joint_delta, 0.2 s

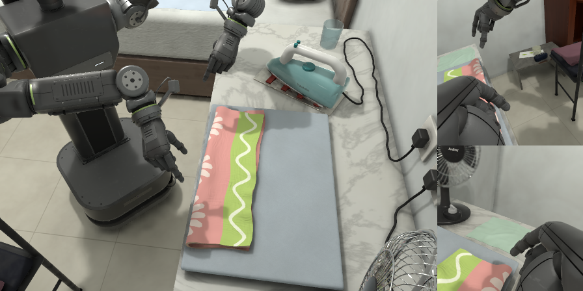R joints 111 13 -102 84 -123 76 -54, 648 20 926, 43 34 -84, 77 -62 14, 48, tips 12 -2 104, 13 80 106, 5 36 62, -8 34 55, -18 33 49. L joints -14 129 7 104 -8 59 139, 426 258 927, -34 -32 -89, -69 72 0, 47, tips 12 2 105, 13 -80 106, 5 -36 62, -8 -34 56, -18 -33 50. Torso joints 502. Camera 1042 -182 1555, -48 37 -79, 61 79 0

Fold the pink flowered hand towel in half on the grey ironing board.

R500500500499500500500499t500500500i500500500m500500500r500500500l500500499 L487515507488472469474485t500489500i500510500m500500500l500500499
